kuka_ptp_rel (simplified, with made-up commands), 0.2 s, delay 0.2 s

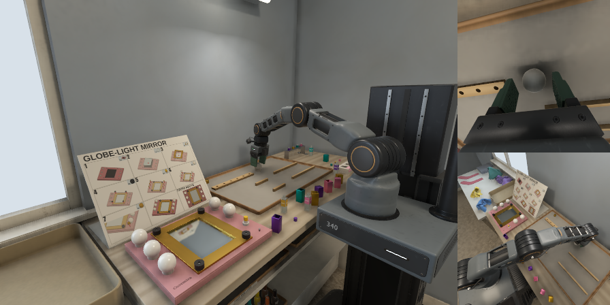R joints 103 65 49 4 59 -21, -71 -632 54, 3 -14 -99, -99 -12 -1, 62. Torso joints 499. Base. Camera 818 289 450, -58 -77 -25, -80 61 -3

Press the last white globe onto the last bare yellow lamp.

PTP_REL {A1 0.02, A2 0.87, A3 -0.57, A4 0.02, A5 -0.29, A6 -0.05}
